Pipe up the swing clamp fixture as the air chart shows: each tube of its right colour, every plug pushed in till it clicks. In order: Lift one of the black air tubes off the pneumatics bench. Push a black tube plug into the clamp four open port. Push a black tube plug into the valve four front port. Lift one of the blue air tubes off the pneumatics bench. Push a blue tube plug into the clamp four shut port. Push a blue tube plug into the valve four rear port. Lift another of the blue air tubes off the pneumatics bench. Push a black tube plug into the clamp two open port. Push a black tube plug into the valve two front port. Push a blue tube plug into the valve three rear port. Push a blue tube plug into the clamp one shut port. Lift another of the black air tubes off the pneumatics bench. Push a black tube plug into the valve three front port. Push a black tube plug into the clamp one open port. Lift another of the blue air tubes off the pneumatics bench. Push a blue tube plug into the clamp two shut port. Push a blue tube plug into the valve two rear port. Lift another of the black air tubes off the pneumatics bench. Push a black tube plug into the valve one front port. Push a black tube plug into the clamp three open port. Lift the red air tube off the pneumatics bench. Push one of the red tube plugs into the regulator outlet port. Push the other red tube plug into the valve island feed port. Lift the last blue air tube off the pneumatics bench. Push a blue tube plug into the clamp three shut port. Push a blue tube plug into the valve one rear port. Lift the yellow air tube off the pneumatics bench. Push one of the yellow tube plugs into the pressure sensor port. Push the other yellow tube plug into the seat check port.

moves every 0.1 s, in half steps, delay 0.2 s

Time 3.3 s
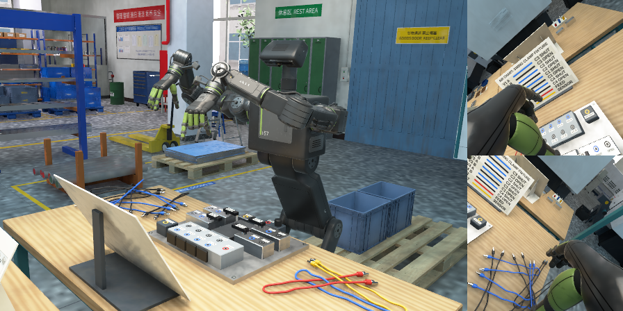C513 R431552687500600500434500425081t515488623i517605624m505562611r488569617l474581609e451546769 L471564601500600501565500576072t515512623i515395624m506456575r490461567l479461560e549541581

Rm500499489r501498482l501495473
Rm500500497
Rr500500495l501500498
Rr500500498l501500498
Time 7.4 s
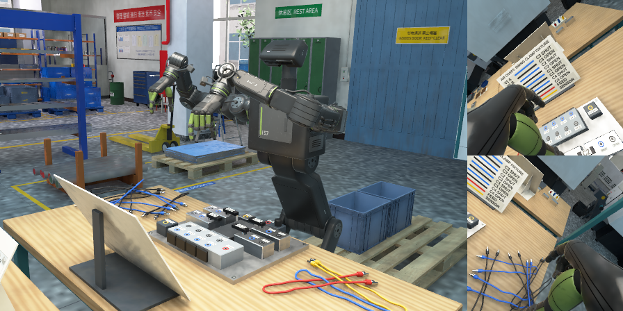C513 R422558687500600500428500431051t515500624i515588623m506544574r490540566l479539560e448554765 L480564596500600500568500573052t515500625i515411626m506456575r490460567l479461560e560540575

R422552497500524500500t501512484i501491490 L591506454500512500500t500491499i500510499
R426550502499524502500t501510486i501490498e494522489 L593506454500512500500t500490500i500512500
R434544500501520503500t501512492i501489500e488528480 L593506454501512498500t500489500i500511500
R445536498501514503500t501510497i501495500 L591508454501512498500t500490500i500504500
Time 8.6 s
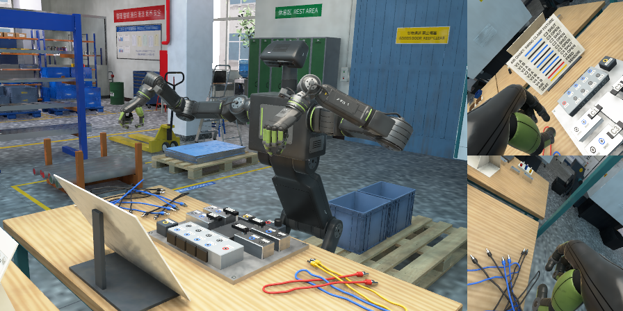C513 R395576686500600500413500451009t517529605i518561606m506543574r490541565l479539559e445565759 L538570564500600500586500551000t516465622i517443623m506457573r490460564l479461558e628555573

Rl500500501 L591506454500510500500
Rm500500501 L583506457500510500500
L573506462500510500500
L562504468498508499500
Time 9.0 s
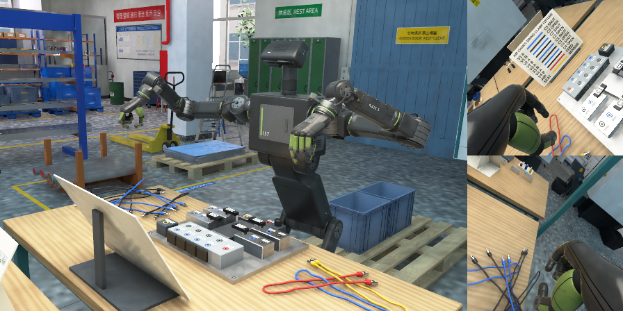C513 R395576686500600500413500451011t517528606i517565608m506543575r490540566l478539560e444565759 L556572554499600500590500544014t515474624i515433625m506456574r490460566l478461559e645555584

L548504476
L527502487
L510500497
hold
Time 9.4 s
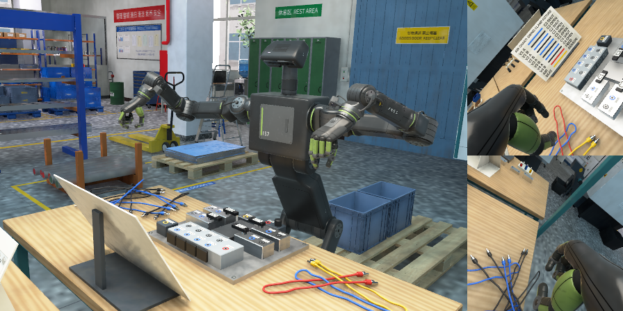C513 R395576686500600500413500451012t517528606i517565608m506543575r490540566l478539560e444565759 L566573549499600500591501541014t515474624i515433625m506456574r490460566l479461559e651554590

hold
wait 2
R503496503 L503496503
hold
hold
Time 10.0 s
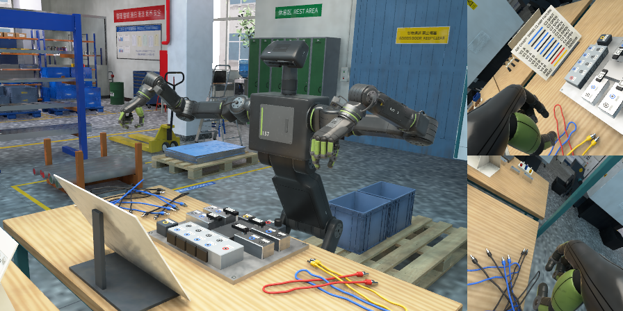C513 R395576686500600500413500451012t517528606i517565608m506543575r490540566l478539560e444565759 L566573549500600500591500541014t515474624i515433625m506456574r490460566l479461559e651554590

hold
B501499499
B507493493
B517484483
R491502501 B524478476
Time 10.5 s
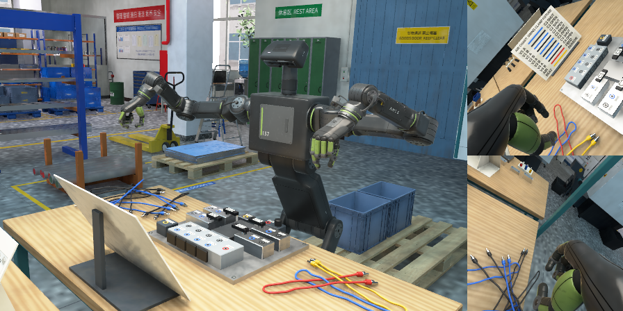C513 R395576687500600500413500452012t517528606i517565608m506543575r490540566l478539560e444565760 L566573549500600500591501541014t515474624i515433625m506456574r490460566l478461559e649554589

B523478477
L487500499501502498500 B515486485
hold
hold
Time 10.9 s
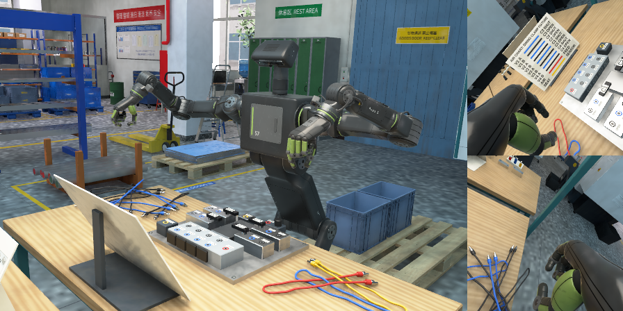C513 R381577696501600500410501457012t517528606i517565608m506543575r490540566l478539560e436565766 L542573548500600500594500534014t515474624i515433625m506456574r490460566l479461559e630554582

hold
hold
L487500499
hold
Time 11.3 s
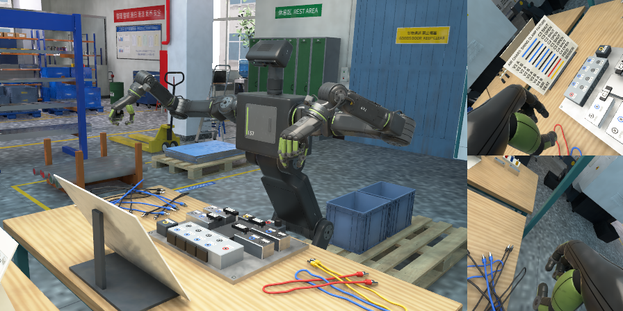C513 R384574697499600500410499457012t517528606i517565608m506543575r490540566l478539560e436564766 L545573548499600500594501534014t515474624i515433625m506456574r490460566l479461559e631554583

hold
hold
hold
R504498501
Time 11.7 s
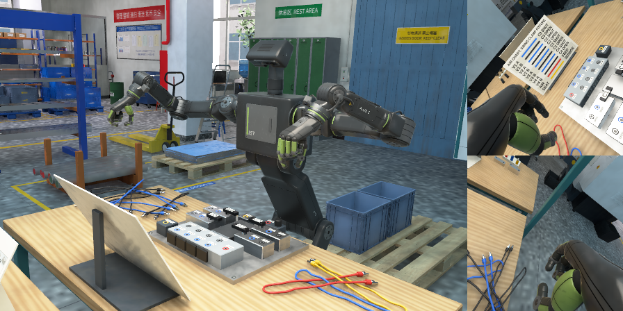C513 R381576697500600500409500457012t517528606i517565608m506543575r490540566l478539560e436565766 L542573548500600500594500534014t515474624i515433625m506456574r490460566l479461559e630554582

R489518500
R471542502
R458558503
R452566503
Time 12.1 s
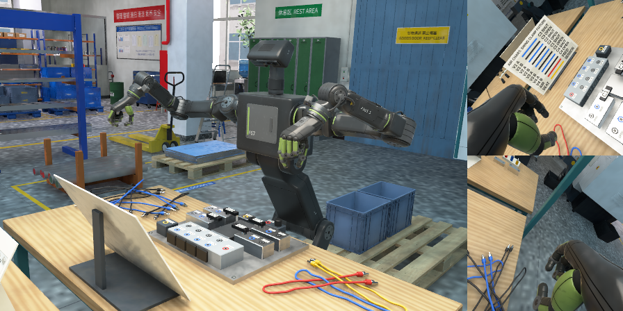C513 R380579697500600500410500457012t517528606i517565608m506543575r490540566l478539560e437566766 L544573548500600500594500534014t515474624i515433625m506456574r490460566l479461559e630554582

R450572502
R450574502
R447574503
R447574503499502502500
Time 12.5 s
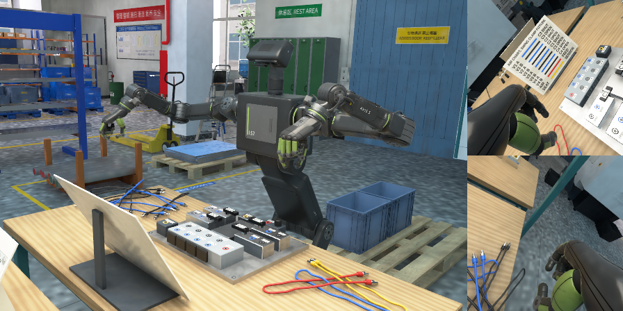C513 R369594697500600500410501457012t517528606i517565608m506543575r490540566l478539560e436573763 L543573548500600500594500534014t515474624i515433625m506456574r490460566l479461559e630554582

R447572503
R448572501
R452564501
R459558501
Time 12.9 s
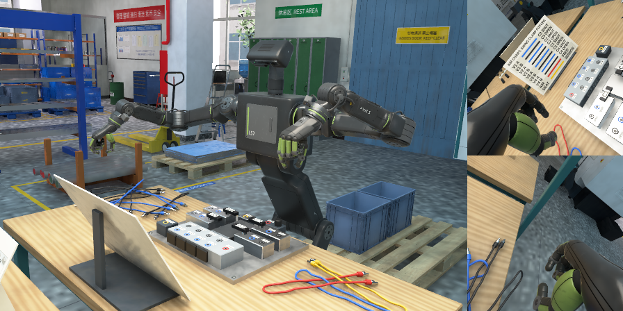C513 R358611698501600500409501458012t517528606i517565608m506543575r490540566l478539560e434581756 L543573548500600500594500534014t515474624i515433625m506456574r490460566l479461559e630554582

R467546502
R473536503
R486518503
R497504501
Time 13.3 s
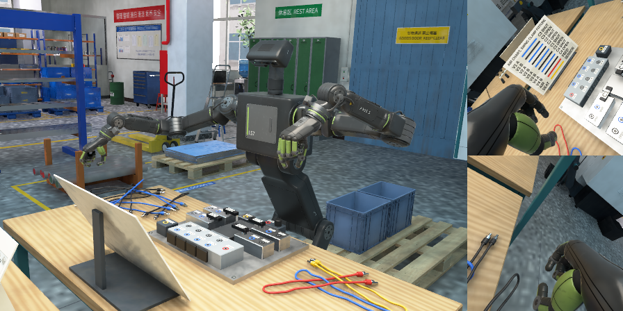C513 R349623698501600500409501458012t517528606i517565608m506543575r490540566l478539560e433586750 L543573548500600500594500534014t515474624i515433625m506456574r490460566l479461559e630554582

hold
hold
R501518498487502495500
R500540496472504489500
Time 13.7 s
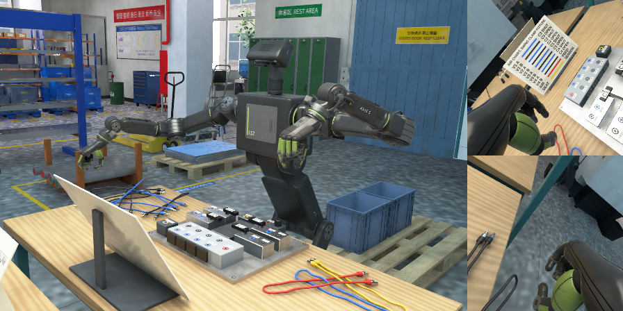C513 R348625698500600500409500458012t517528606i517565608m506543575r490540566l478539560e433586749 L543573548500600500594500534014t515474624i515433625m506456574r490460566l479461559e630554582

R500552496467504485500
R498552493467502485500
R501552492468502488500
R504550491470504488500
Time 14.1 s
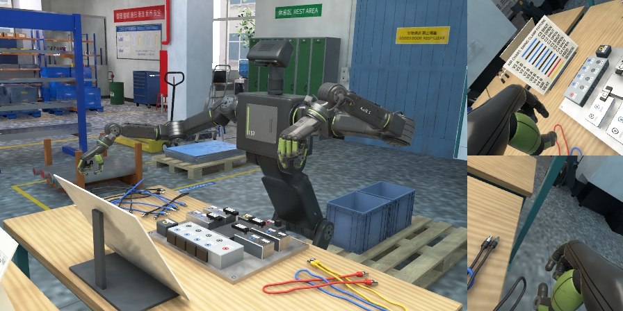C513 R348634696509598481408500460012t517528606i517565608m506543575r490540566l478539560e434592746 L543573548500600500594500534014t515474624i515433625m506456574r490460566l479461559e630554582

R507550488478502491500
R508546484487500495500
R506536485494502498500
R504526489
